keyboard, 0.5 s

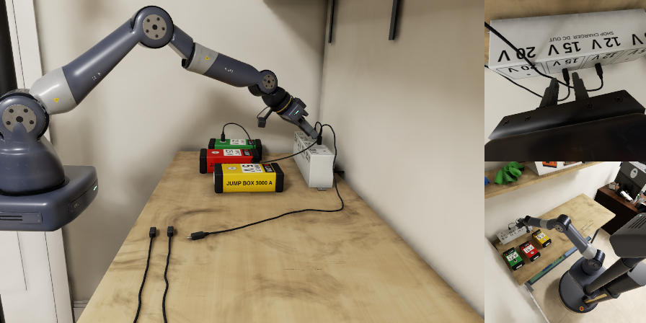R 218 243 1152, 71 68 20, -28 2 96, 29. Base. Camera 1223, 1 28 96, 100 -2 0

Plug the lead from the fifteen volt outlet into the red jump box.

> a76 r28 s89 k14 q2 j13
